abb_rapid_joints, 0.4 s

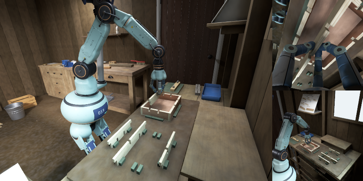R joints -15 22 105 -3 46 19, 452 123 120, 0 0 -100, 100 -3 0, 2, tips 0 -14 145, 6 5 144, -4 4 145. Torso joints 287. Base. Camera 709 -653 451, -44 82 -36, 89 46 -5
MoveAbsJ [-15.2,21.8,105.1,-3.0,46.0,19.1], vmax, fine, tool0;
g_MoveTo 2.3;
Set_thumb [0.0,-14.2,145.3];
Set_index [5.8,4.5,144.4];
Set_middle [-3.9,4.5,145.3];
Set_torso [286.5];
Set_base [0.0,0.0,0.0];

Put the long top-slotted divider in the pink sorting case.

MoveAbsJ [-15.1,23.0,105.1,-2.7,45.6,19.9], vmax, fine, tool0;
g_MoveTo 32.1;
Set_thumb [0.0,12.8,128.2];
Set_index [-25.0,-14.4,114.9];
Set_middle [26.6,-15.5,113.9];
Set_base [0.0,0.2,0.0];
